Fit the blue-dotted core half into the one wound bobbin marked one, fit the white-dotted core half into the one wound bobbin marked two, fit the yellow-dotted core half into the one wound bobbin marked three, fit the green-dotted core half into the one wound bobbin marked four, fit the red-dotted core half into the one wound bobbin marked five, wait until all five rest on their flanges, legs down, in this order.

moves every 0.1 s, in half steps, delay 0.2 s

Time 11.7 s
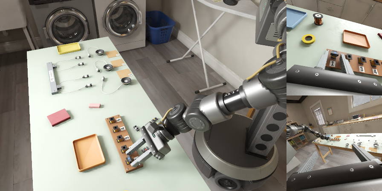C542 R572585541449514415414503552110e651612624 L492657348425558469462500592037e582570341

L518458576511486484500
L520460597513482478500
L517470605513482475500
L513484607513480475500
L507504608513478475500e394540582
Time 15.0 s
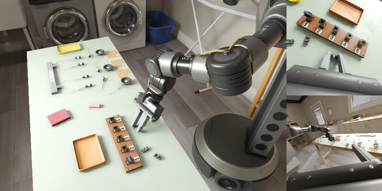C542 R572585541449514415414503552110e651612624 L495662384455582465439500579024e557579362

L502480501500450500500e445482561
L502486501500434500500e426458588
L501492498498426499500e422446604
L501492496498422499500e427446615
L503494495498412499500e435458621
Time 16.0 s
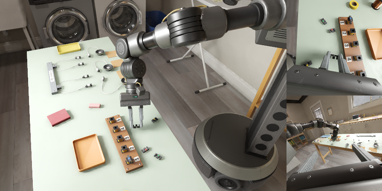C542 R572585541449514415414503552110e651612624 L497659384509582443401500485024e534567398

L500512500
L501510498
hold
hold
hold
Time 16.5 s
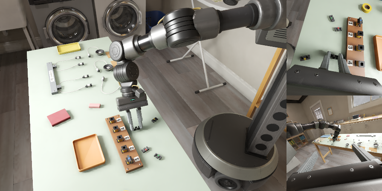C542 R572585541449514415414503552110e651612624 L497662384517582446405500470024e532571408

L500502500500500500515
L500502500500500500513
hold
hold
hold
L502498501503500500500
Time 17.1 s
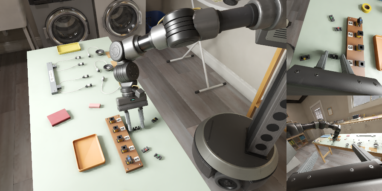C542 R572585541449514415414503552110e651612624 L496662384517582445405500470039e532572408

L502494501506500502500
L500488497530500509500e516448418
L500482497565500519500e550424335
L503480500594498527500
L503480502611498534500
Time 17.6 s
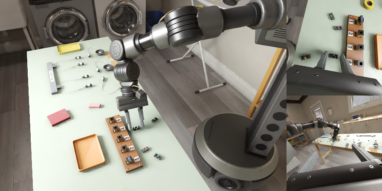C542 R571585541449514415414503552110e651612624 L496661384514588455405500470037e533568402

L501486506616500537500
L495492507616500537500
L495494504591500530500
L498498499555500519500
L500500500525500510500
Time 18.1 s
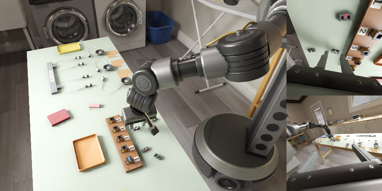C542 R572585540449514415414503552110e652612624 L496658385488591540405501470037e559564357

L500502500509500504500
L499502502
hold
hold
L500500500
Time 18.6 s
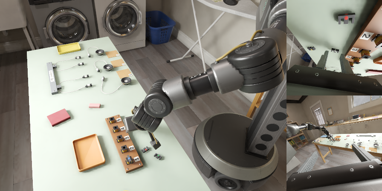C542 R572585541449514415414503552110e652612624 L496658385483582555405500470037e566568352

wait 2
L500506503
L498512506
L498516506
L497516505500500500463
L499512502
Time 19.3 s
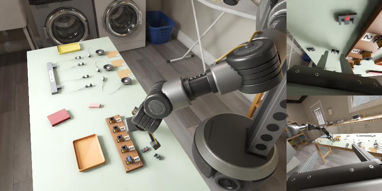C542 R572585541449514415414503552110e652612624 L496660386483582555405500470037e565569352

hold
hold
L502500501
hold
hold
hold
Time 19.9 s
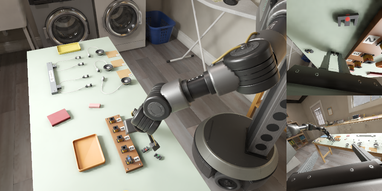C542 R572585541449514415414503552110e652612624 L496662386483582555405500470024e564570353

hold
L500492500499500502500
L500482497497504505500
L497464490485512521500
L495454479470524540500
L492448465451538559500
L491452454435550569500
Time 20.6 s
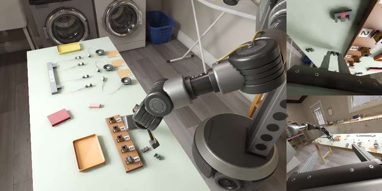C542 R572585541449514415414503552110e652612624 L495658385478583551404490475024e566568351

L488464448422554570500
L485476445414554564500
L483488444406552554500
L483496444400550545500
L483502444394548536500
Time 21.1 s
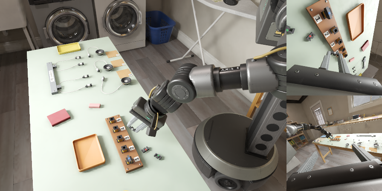C542 R572585541449514415414503551110e652612624 L493649374446583515425445536024e581565341

L482508446392542529500
L485514455404532518500
L487520466422522511500
L491522479452514506500
L495520489476506503500
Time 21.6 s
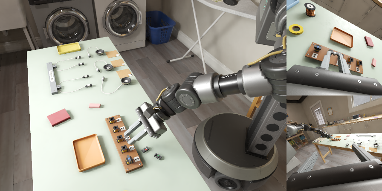C542 R572585541449514415414503552110e652612624 L489650362427563475457486589024e581567342

L498512496
L498508499
hold
hold
L500502500
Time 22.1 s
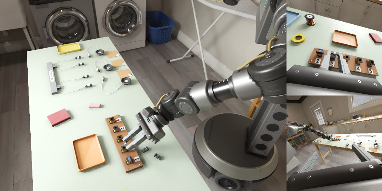C542 R572585541449514415414503552110e652612624 L488653360424557468461500592024e576569345

hold
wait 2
L500502500
L498506499
L498508499
L497506498
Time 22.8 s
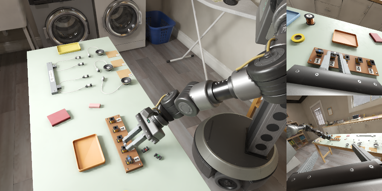C542 R572585541449514415414503552110e652612624 L488654360425558468461500592024e576569345

L497506498
L497506498
L497508498
L497510498
L498514499
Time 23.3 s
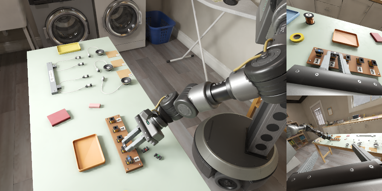C542 R572585541449514415414503552110e652612624 L487655359424557468461500592024e575570345

L499510502
L500506500
L500504500
hold
hold
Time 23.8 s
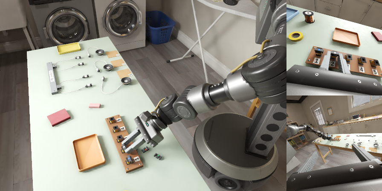C542 R572585541449514415414503552110e652612624 L487658359425558468461500592024e574571346

L502502501500500500514
L502502501500500500513
hold
L500502500
L500498500
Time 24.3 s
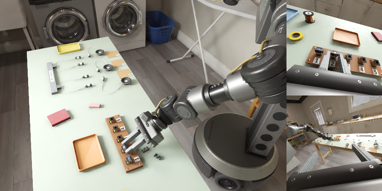C542 R572585541449514415414503552110e652612624 L487658359424557468461500592034e574571346

L503490502
L508480506496502495500
L516470519488506479500
L525462530476508464500
L532462542471512451500
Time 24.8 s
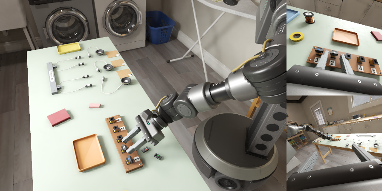C542 R572585541449514415414503552110e652612624 L488656360425558468462502592037e575570346

L536466547469516444500e433478543
L536472550469518439500e414470567
L539476552468524431500e403460583
L546484564468530414500e389448613
L549494573471538402500e388436636
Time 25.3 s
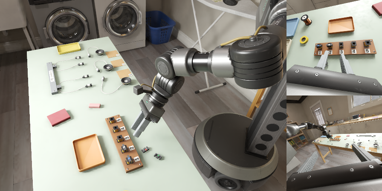C542 R572585541449514415414503552110e651612624 L496648371449577461483536592037e565565352

L550500579479542395500e393442652
L549508576489544394500e409454661
L551514577500544392500e423478666
L545520565509540404500e440510656
L535524554516534418500
